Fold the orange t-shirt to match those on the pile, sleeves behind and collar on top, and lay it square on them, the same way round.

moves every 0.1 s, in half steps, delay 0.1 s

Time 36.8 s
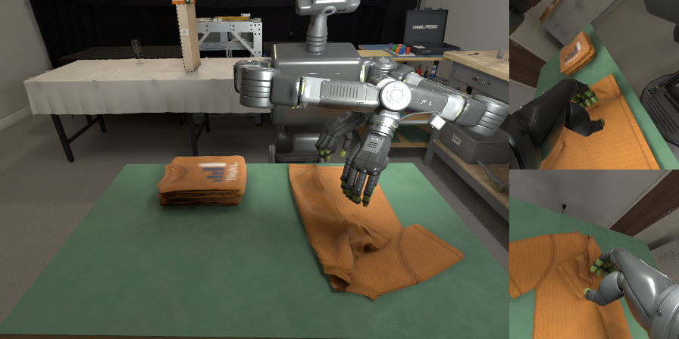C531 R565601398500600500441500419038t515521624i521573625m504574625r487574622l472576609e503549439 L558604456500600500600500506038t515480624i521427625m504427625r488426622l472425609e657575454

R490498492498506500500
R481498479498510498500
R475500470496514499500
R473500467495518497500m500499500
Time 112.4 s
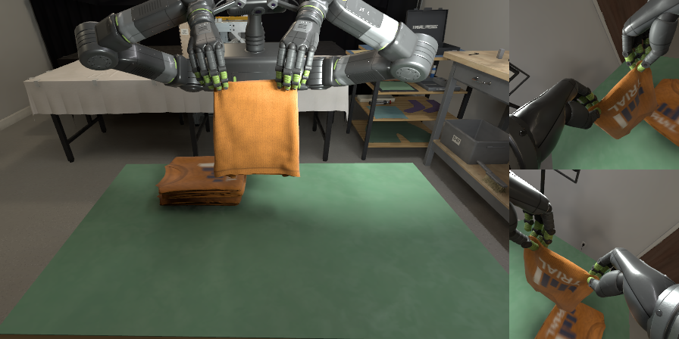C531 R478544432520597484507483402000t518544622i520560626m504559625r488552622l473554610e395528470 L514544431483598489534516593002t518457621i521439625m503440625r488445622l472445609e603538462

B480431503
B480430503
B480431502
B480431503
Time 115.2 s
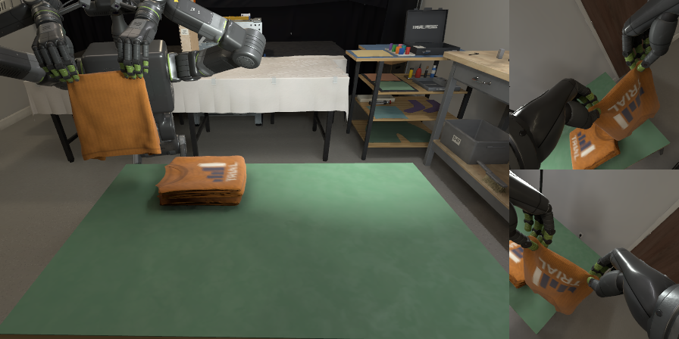C531 R384544454523597490530483406000t518544622i520560626m504558625r488552622l473554610e290528475 L419544462486598485511516598002t517456621i521439625m503440625r488445622l472445609e495538512

B512453566
B512450571
B514447576
B515445578
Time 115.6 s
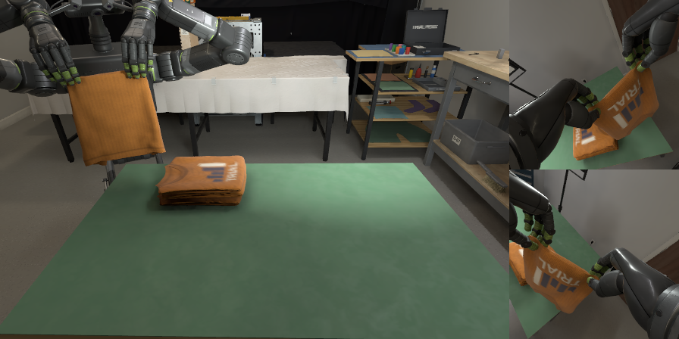C531 R387544448525597495549483415000t518544622i520560626m504558625r488552622l473554610e292529449 L420544462490598483491516598002t517456621i521439625m503440625r488445622l472445609e485538526

B515443581
B515442583
B516441583
B516441584
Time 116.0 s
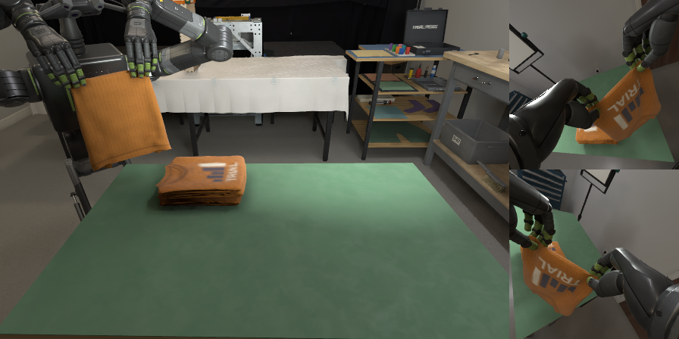C531 R393544441526597501568483429000t519544622i520560626m504558625r488552622l473554610e300529420 L421544463494598481467516593002t517456621i521439625m503440625r488445622l472445609e469538541

B516440585
B516441584
B515442582
Rm500493497 B515443581
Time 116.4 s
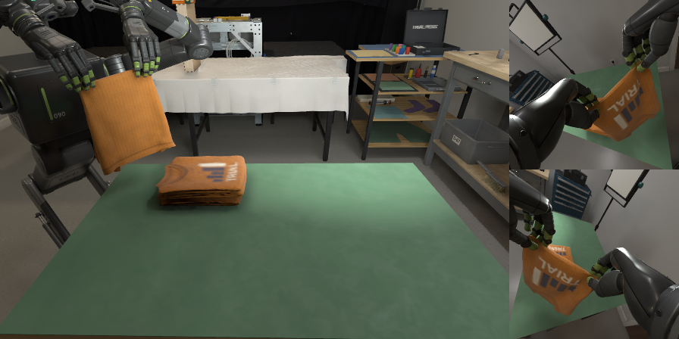C531 R401544435525597508584483449000t519544622i520560626m504557625r488552622l473554610e316529392 L422544464500598480445516582002t517456621i521439625m503440626r488445622l472445609e449538552

B515444579
B514447576
B513450572
B512451569
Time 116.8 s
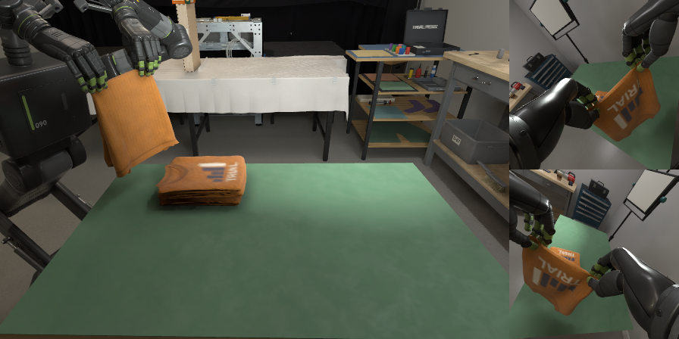C531 R409544432522597513594483470000t519544622i520560626m504557625r488552622l473554610e337529370 L423544465504598480427516566002t516456621i521439625m503440626r488445622l472445609e428538557

B511454564
B510459558
B509462553
B508466548
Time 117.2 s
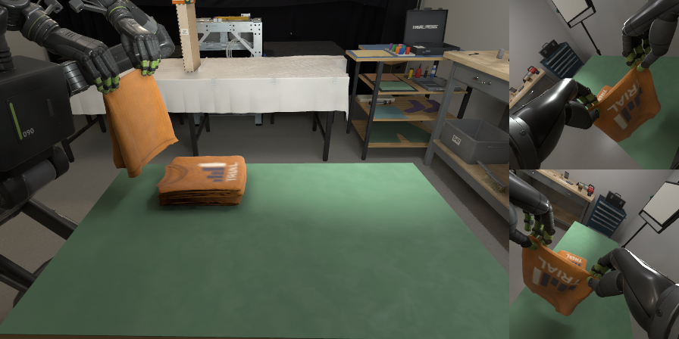C531 R416544431519597517598483488000t519544622i520560626m504557625r488552622l473554610e358528356 L424544466508598482416516552001t516456621i521440625m503440626r488445622l472445609e411538558

B507471542
B506475535
B504479529
B503485521
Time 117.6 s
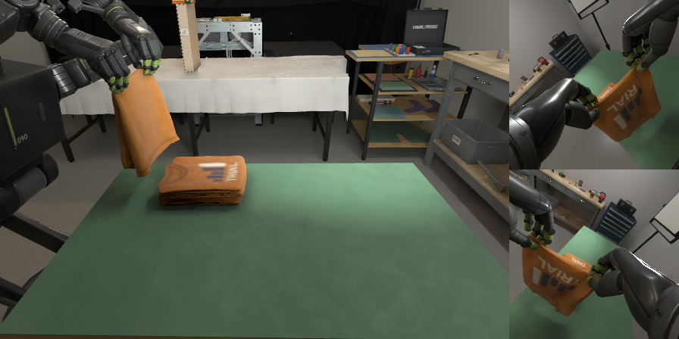C531 R421544432517597519598483500000t520544622i520560626m504557625r488552622l473554610e373528350 L424544467510598483410516541001t516456621i521440625m503440626r488445622l472445609e399538556

B502490514
B501495507
hold
hold
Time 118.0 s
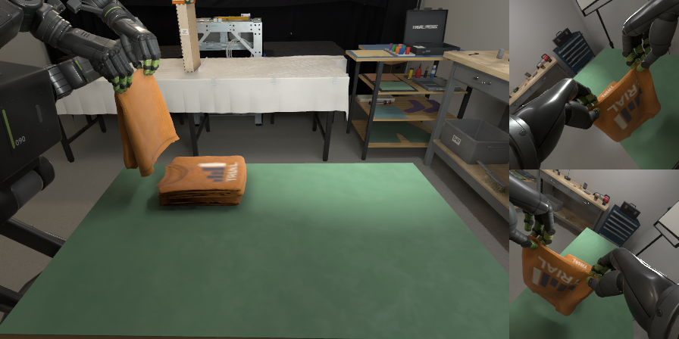C531 R422544432516597520598483503000t520544622i520560626m504557625r488552622l473554610e379528348 L424544468511598483409516538001t516456621i521440625m503440626r488445622l472445609e395538555

hold
hold
hold
hold
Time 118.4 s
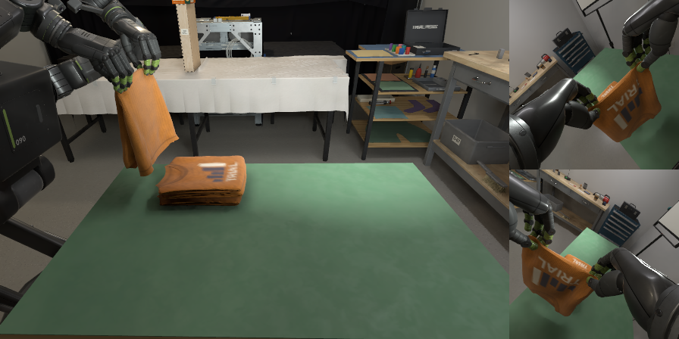C531 R422544432517597520598483503000t520544622i520560626m504557625r488552622l473554610e379528348 L424544468511598483409516538001t516456621i521440625m503440626r488445622l472445609e395538555

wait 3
R492500493500498500500 L492498493
R489502486 L485500487500498500500
R488502480500496500500 L482502481500496500500
R487504478500496500500 L482502481500496500500
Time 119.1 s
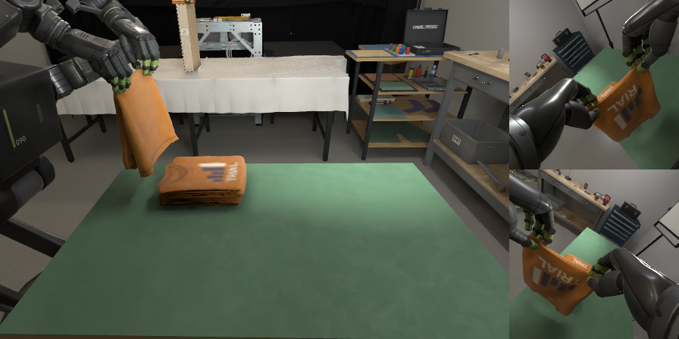C531 R421544431516597520598483504000t520544622i520560626m504556625r488552622l473554610e378529346 L423544467511598483409516537001t516456621i521440625m503440626r488445622l472445609e396538554

R487506478500496500500 L482504481500496500500
R488508480500496500500 L482508483500496500500
R488508484500494500500 L482510483500496500500
R490510484500494500500 L485510485500496500500
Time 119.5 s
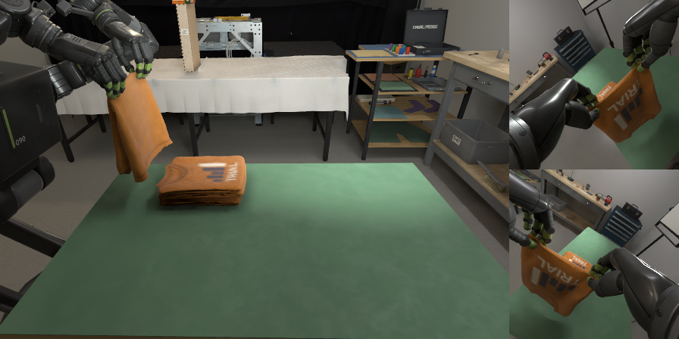C531 R419546427516597520598483507000t520544622i520560626m504556625r488552622l473554610e375532342 L420546463511598483408516535001t516456621i521440625m503440626r488445622l472445609e397536551

R491514488 L487510488500494500500
R494516493500496500500 L492514491500494500500
R498522498 L495520495
R500528500 L498526498
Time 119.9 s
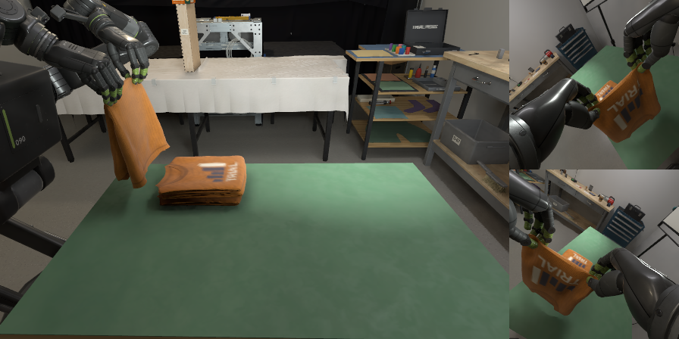C531 R417549424515597521598483510000t520544622i520560626m504556625r488552622l473554610e373535339 L417548460512598484406516531001t516456621i521440625m503440626r488445622l472445609e398535549

R502532502 L500530502
R502534502 L502534502
R502530502 L502534502
R504522501 L504528501
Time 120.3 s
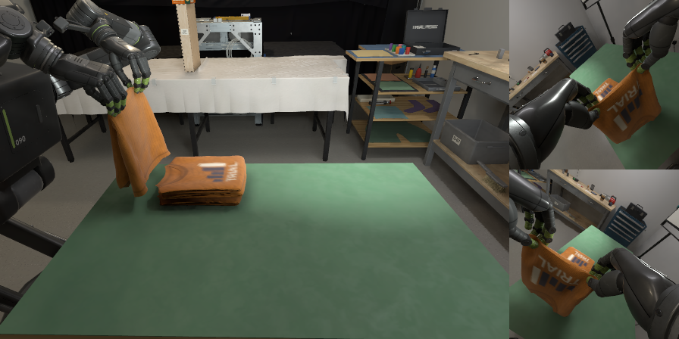C531 R418556424515597521598483511000t520544622i520560626m504556625r488552622l473554610e373539337 L418555460512598484406516531001t516456621i521440625m503440626r488445622l472445609e399539549

R512514499500500502500 L509518502
R518508500499500504500 L517510503498498502500
R529504500499500504500 L525504501499498504500
R535502501499500504500 L533502501501500504500
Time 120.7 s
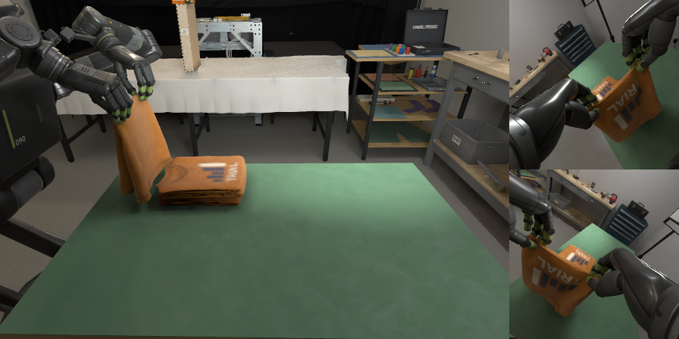C531 R421560424513597521598484511000t520544622i520560626m504556625r488552622l473554610e374541337 L420560460511598484406516531001t516456621i521440625m503440626r488445622l472445609e400542550

R541502502501500504500 L539502502501500504500
R545500501501500504500e513500512 L546502503501500504500e502506500
R545502501501500504500 L547502500499500504500
R543502501501500504500 L545502501499500504500i499516494
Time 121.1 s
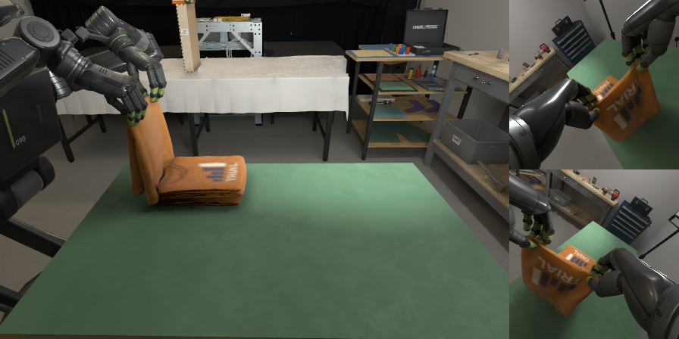C531 R429561424510597521599488511000t520544622i520560626m504556625r488552622l473554610e377542339 L428561460507598484406512530001t516456621i521440625m503440626r488445622l472445609e400544550

R541504502501500504500 L543504501499500504500
R541504502499500504500 L541504502499500504500
R539506500499500506500 L539506502499500504500
R539508500499500506500 L539508500501500506500
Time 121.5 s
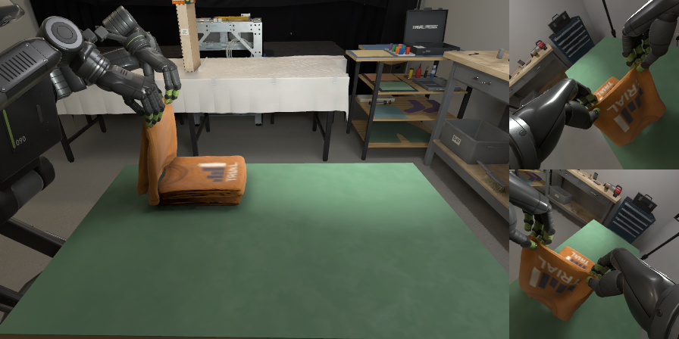C531 R438562424506598521599491511000t520544622i520560626m504556625r488552622l473554610e380543343 L438562460504599483405509531001t516457621i521440625m503440626r488445622l472445609e402546549

R537508500499500506500 L539508500501500506500m501509496
R537508500501500504500 L537508500499500506500
R537510500501500504500 L537510502499500506500r500502500
R537510500499500506500 L537510500499500506500
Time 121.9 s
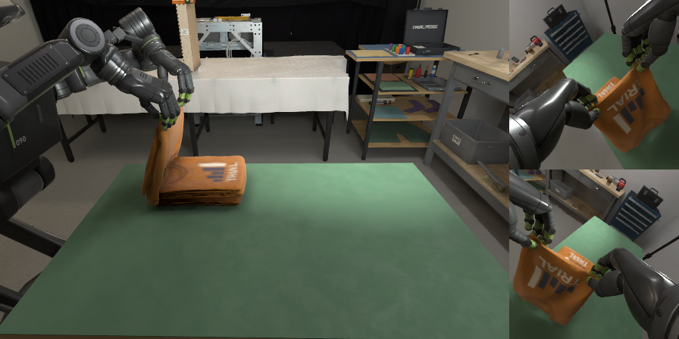C531 R446564424501598521599496511000t520544622i520560626m504556625r488552622l473554610e384544346 L446564460499599484405504531002t516457621i521440625m504440626r488445622l472445609e403548546

R535510501499500506500 L535512501499498506500
R533512501501502506500 L533512501499498506500
R531512502501500506500 L533512501501500504500e505500487
R531512500499500506500 L533512501501500504500
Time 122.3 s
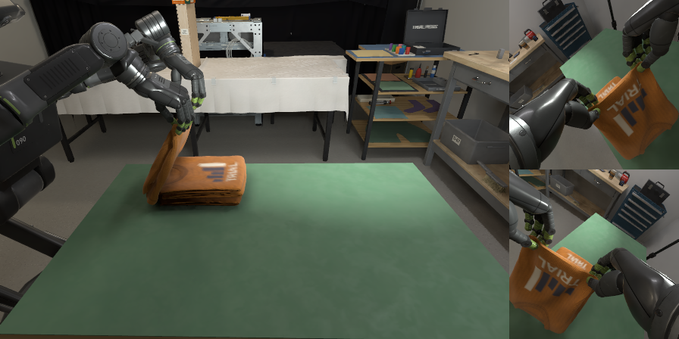C531 R454567424497598521599501511000t520544622i520560626m504556625r488552622l473554610e388545350 L454567460494598483405499530002t516457621i521440625m504440626r487446622l472445609e405550543

R531512500499500504500 L531512502499500504500
R529514500499500504500 L529514500499500506500
R529514500501500504500 L527514500499500506500
R527514500501500504500 L527514500
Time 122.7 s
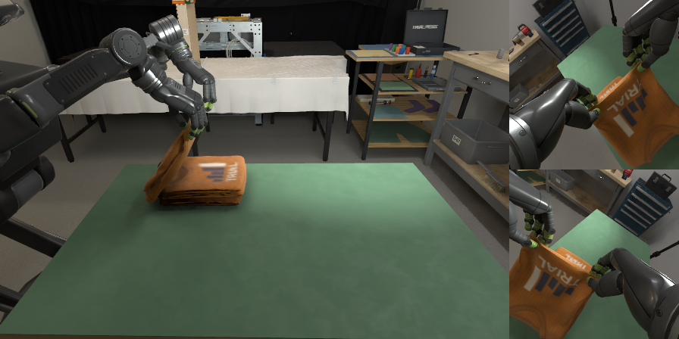C531 R461570424493598520599505511000t520544622i520560626m504556625r488552622l473554610e391546354 L460570460490598483405495531002t516457622i521440625m504440625r487446622l472445609e406550540

R525516501501500504500t499521490 L525514501501500504500
R521516502499500504500 L523514501501500504500
R520516500499502504500 L521516502499498504500
R520514500501502504500 L521516502499498504500
